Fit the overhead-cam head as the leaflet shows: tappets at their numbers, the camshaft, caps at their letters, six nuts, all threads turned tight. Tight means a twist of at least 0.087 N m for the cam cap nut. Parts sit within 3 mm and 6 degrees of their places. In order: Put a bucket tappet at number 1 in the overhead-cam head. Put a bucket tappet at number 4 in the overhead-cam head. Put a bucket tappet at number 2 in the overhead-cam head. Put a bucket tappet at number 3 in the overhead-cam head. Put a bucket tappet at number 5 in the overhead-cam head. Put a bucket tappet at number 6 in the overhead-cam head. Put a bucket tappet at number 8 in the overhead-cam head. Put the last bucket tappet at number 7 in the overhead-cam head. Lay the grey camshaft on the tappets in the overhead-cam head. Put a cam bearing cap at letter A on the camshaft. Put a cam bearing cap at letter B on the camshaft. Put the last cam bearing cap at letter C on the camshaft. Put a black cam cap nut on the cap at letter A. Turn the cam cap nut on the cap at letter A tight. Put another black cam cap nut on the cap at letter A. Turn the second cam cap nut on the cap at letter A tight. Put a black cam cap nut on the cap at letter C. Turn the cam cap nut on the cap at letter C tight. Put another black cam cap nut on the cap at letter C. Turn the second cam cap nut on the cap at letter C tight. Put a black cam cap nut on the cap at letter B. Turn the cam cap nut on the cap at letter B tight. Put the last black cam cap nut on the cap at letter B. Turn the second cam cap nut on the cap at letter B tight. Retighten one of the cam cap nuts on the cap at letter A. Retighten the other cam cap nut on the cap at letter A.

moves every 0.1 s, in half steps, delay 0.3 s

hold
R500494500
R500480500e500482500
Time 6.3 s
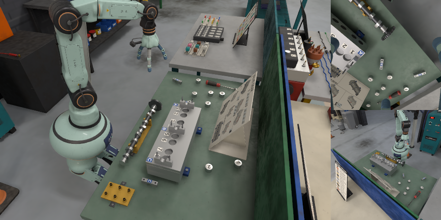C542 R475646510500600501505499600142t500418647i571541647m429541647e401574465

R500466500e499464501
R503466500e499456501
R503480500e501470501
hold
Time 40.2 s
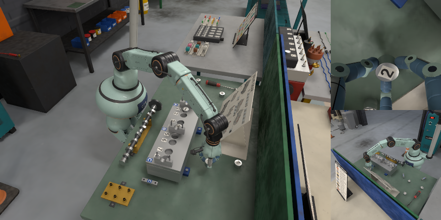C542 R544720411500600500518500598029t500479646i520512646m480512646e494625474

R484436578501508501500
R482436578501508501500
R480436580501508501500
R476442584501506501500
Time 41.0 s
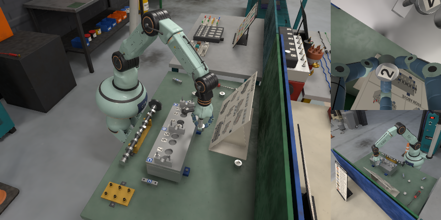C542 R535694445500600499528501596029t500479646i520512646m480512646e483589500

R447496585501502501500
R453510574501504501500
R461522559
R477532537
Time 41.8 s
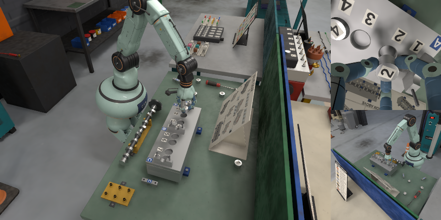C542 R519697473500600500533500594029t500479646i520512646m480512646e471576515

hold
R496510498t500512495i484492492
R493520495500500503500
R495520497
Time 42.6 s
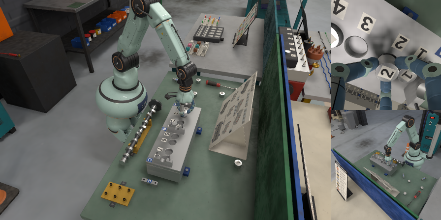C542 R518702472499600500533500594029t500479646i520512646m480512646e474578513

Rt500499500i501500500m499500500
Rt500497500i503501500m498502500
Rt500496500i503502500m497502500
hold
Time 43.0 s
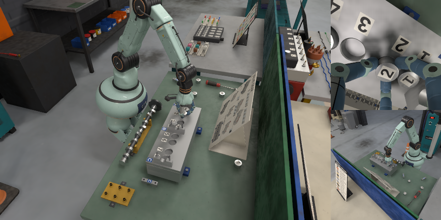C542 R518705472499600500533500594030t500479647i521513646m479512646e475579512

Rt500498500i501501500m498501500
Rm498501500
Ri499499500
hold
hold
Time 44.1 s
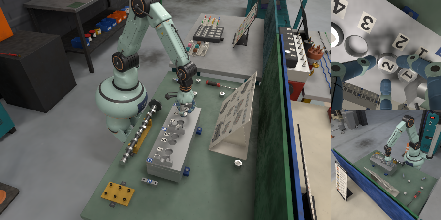C542 R518700472499600500533500594038t500474647i523514646m475515646e473577514

R579458540497496497500
R586484560497496494500
R587498570496496493500
R585500571496496493500
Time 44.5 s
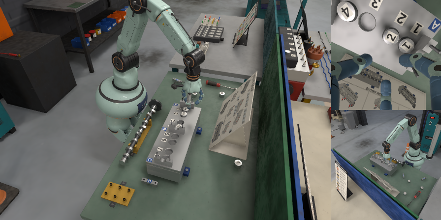C542 R530683474500600498532501595048t500468647i527516646m472516646e471575519

R585500571495496491500
R585502571495496491500
R585500571496496493500
R585500571495496494500
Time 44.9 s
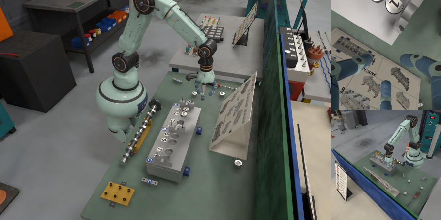C542 R549682489504600495529503596049t500467647i528516646m472516646e478578523

R587502573493494493500
R587502573495494491500
R587500573496496493500
R583500571496496493500
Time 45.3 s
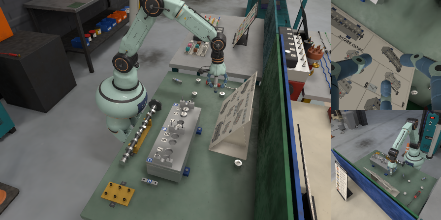C542 R565682502508599492527506596049t500467647i528516646m472516646e485581526

R584502570495496491500
R584502570493496493500
R585500571493496493500
R587500573495496491500
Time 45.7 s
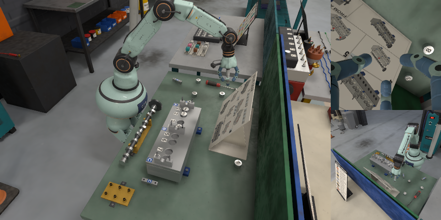C542 R586682520514598488524509597049t500467647i528516646m472516646e498590533

R584502570496494493500
R584504570495494494500
R585512571493496493500
R581526567493496493500
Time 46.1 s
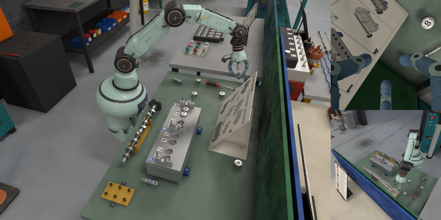C542 R604682536519597484521512597049t500467647i528516646m472516646e510603541

R564556553495496494500
R543586536497498494500
R525604516
R511608501
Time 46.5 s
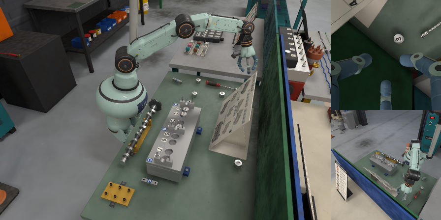C542 R622686551523595480518516597049t500467647i528516646m472516646e523626550

R505604482
R505596466
R506572459
R506544465
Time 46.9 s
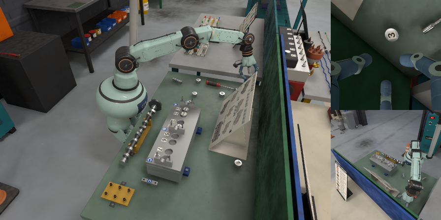C542 R626708553525595479518516597049t500467647i528516646m472516646e526638551

R504518480
R500506494
R500500500
hold
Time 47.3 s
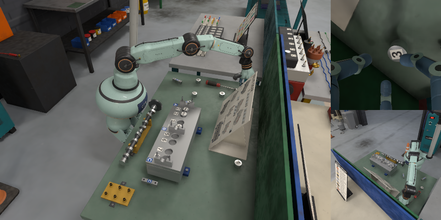C542 R628722546525595480518516597049t500467647i528516646m472516646e528644548

hold
hold
R488484505501504499500
R474468513503510497500
R454446520504518496500
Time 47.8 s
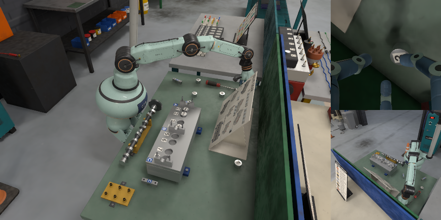C542 R628722546525595480518516597049t500467647i528516646m472516646e528644548

R439432522506526495500
R432422526507528496500
R431420527507528496500
R432420529509530495500
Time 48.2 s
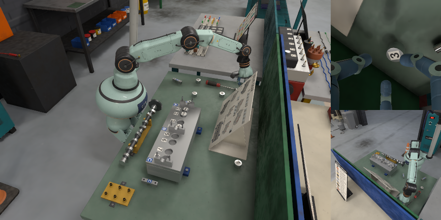C542 R621713549526594480528513595049t500467647i528516646m472516646e522624548

R438426526507528496500
R448440520506522497500
R464460514504516499500
R483480508
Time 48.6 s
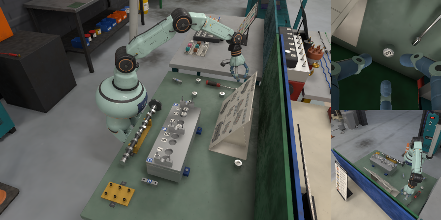C542 R606696554526594480548505587049t500467647i528516646m472516646e510603549

hold
hold
hold
hold
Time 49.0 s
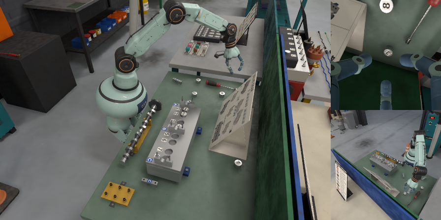C542 R599689557526594480556502583049t500467647i528516646m472516646e505598549

R509510498499494501500
R519524494498488504500
R533540489498480504500
R543554485497472505500
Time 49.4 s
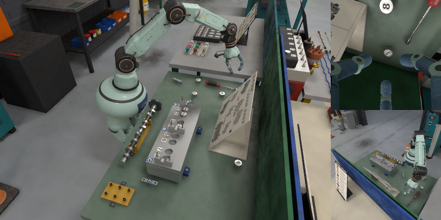C542 R599689557525595480556503583049t500467647i528516646m472516646e506599549

R548562484497468508500
R549564483497468508500
R549564483497466505500
R549562483497466505500
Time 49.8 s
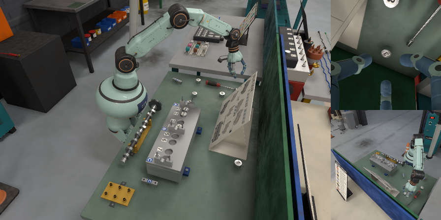C542 R607699554524595482541507591049t500467647i528516646m472516646e514610549

R548560484497468505500
R546558486498470504500
R537548488497476503500
R525532491499484501500
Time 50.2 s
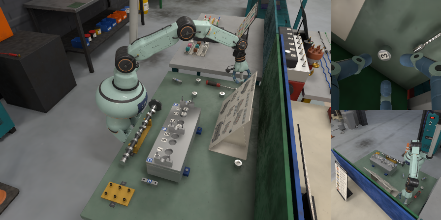C542 R618712551522596485517511598049t500467647i528516646m472516646e523627547

R511514498500492500500
R504504499
hold
hold
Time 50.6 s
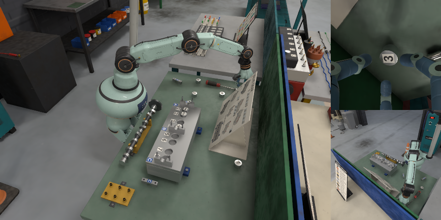C542 R625721549522597487501513599049t500467647i528516646m472516646e527640547

R500510500
R501520501
R501528501
R501532501
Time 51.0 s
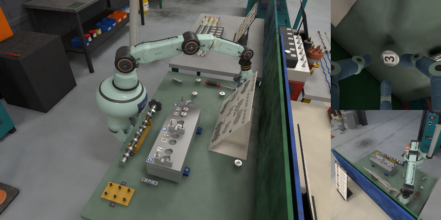C542 R625722549522597488500513599049t500467647i528516646m472516646e527641546

R500532500
R500522500
R500512500
hold
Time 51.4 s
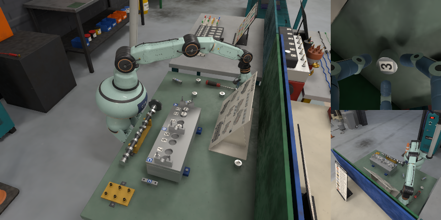C542 R625729549522597488500513599049t500467647i528516646m472516646e528645547

hold
Rt500505500i497498500m504498500
hold
Rt500505500i497498500
Rt500505500i497498500m503498500
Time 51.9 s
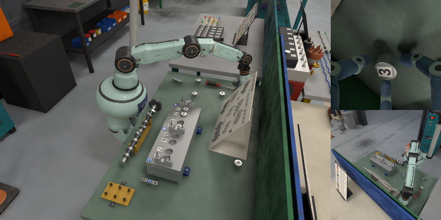C542 R625730549522597488500513599049t500467647i528516646m472516646e528646547

Rt500505500i497498500m503498500
Rt500505500i497498500m503498500
Rt500505500i497498500m503498500
Rt500499500i501500500m503498500
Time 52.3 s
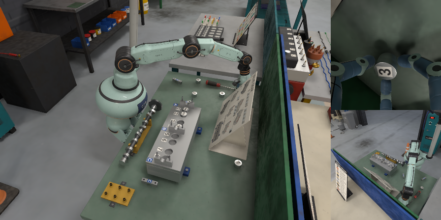C542 R625730549522597488500513599038t500474647i524514646m476514646e528646547

Rt500499500i501500500m504498500
Rt500506498i494496498m505497498
Rt500511496i489493495m509494495
Ri489494496
Rt500510496i488493495m510494495
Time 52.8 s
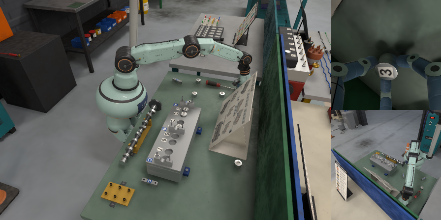C542 R625730549522597488500513599033t500477647i523513646m480512647e528646547

hold
hold
R500482500
R497460500
R488438495
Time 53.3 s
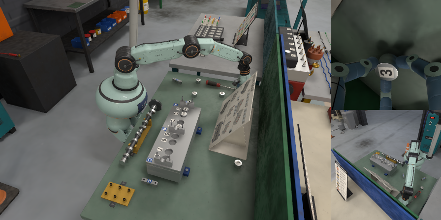C542 R625730549522597488500513599030t500479646i522513646m481512646e528646547

R478422490500502500500
R468410486500504500500i488493495m511494496
R463404482501506501500
R459402481501506501500t500511496i486491494m512493495
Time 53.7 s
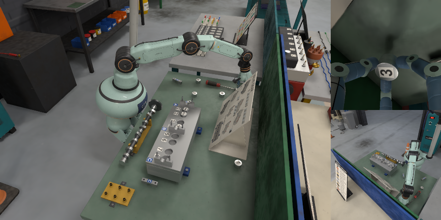C542 R624723549523597488500513599030t500479646i522513646m481512646e527639546

R459402481500506503500t500512495i484490493m514492493
R459400481500506503500t500513494i484490492m515492492
R457402479501508501500
R450410475501510501500m515492493
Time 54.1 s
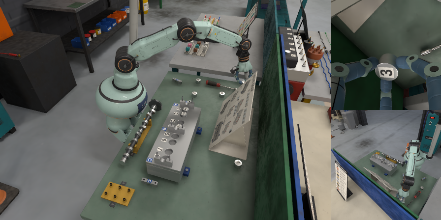C542 R615700545522597487504512599030t500479646i522513646m481512646e517614543

R444416467501514504500
R434428460501520504500
R428442452503524503500
R419462446503528503500
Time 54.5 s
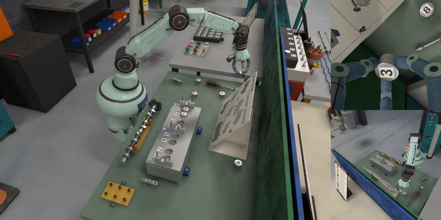C542 R607682540522597487510511599029t500479646i522513646m481512646e509601541

R415476442501532504500
R414488437501534504500
R416496436501534504500
R414500434501534504500
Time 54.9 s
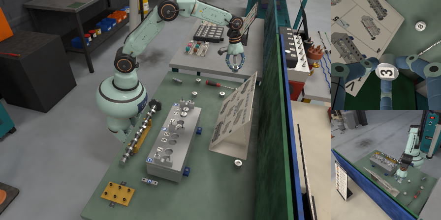C542 R591670530518597485526510596029t500479646i522513646m481512646e496588536

R413500436501534504500
R416502436500534503500
R416506433500536503500
R419510433500534503500
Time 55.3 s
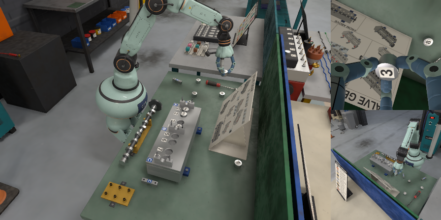C542 R570668515511598483552509585029t500479646i522513646m481512646e480578531

R421516433497534503500
R422522431497534503500t500512495i483490492m514492493
R426526429497532503500
R429532430497530503500
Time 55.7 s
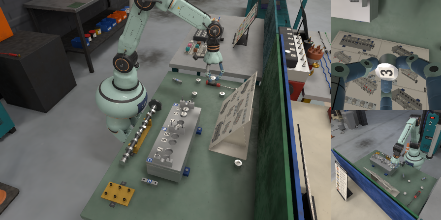C542 R554670502506598481569509571029t500479646i522513646m481512646e472574529

R432538427496530501500
R433540428496530501500
R434540430496528501500
R433540428496528501500
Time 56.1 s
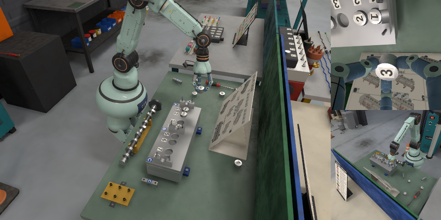C542 R536677484499598479586511550029t500479646i521513646m481512646e467572526

R434542430494528500500
R444548440494524500500
R457552452496520501500
R475548472497512500500
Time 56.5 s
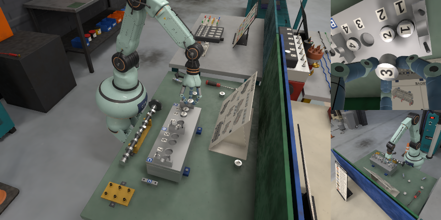C542 R521686468494597477595512530029t500479646i521513646m481512646e467573521

R489542488
R497526497499502501500m515493494
R500508500t500510496i485492493m512495495
Rt500509497i486493494m511496496
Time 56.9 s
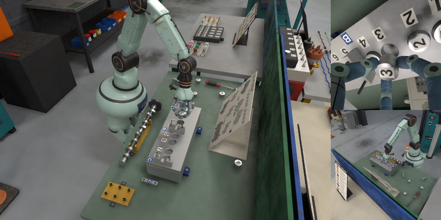C542 R513696460492597476598512518029t500479646i521513646m481512646e471576516

Rt500508497i487493494m510496496
R500500500
R499506499503500497500
R497510497507500496500
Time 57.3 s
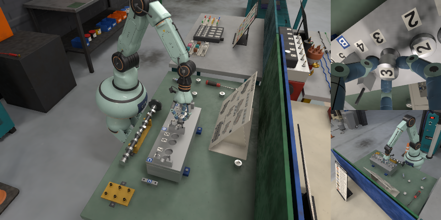C542 R513698459491597476598513517030t500479646i521513646m481512646e472577515

R497514497507498496500
R500516497504500496500
R500516500503500497500
R499516501t500506498i490494496m508497497
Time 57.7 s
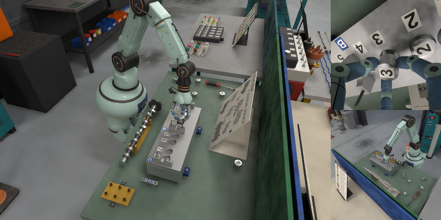C542 R513700459493597479598511517030t500479646i521514646m480512646e473577514

R500510500t500502499i497498499m503499499
Rt500499500i501501500m499501500
Rt500497500i503502500m498502500
Rt500496500i503502500m497502500
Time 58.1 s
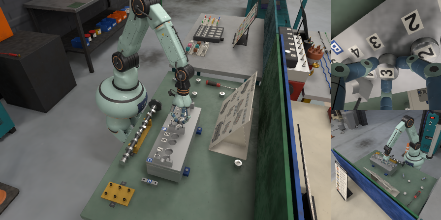C542 R513703459494598480598509518030t500479647i521514646m480512646e474578512

hold
Ri503502500m499500500
hold
Ri503502501
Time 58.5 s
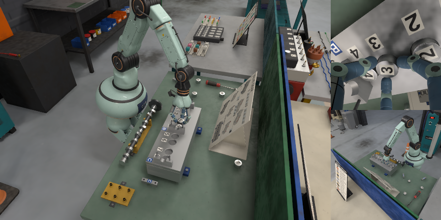C542 R513703459494598480598509518035t500476647i523514646m478514646e474578512

Ri504502501
hold
Ri504502501
Ri504502501
R499498501
R500484503i505503501
R501466507
R500450524503496500500t500498500i499499500
R498442545506492500500t500494500i500499500m495502500
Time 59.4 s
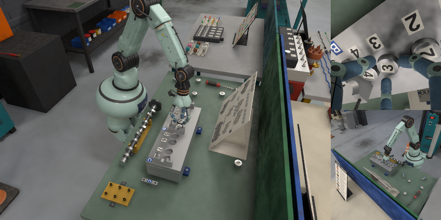C542 R513703459494598481598509518039t500474647i525516646m477514646e474578512

R496436565507490499500t500494500
R497436578507488499500
R501446585509484498500i501500500
R506456591511482498500
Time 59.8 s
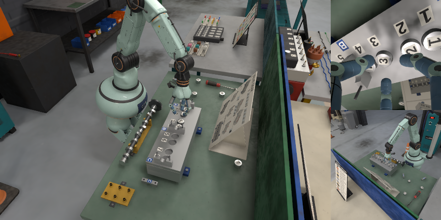C542 R513691466495598483597508522044t500470647i527516647m475515646e468574519

R515480594513482496500
R523506595514480495500
R531530588514478495500
R535546584514478495500
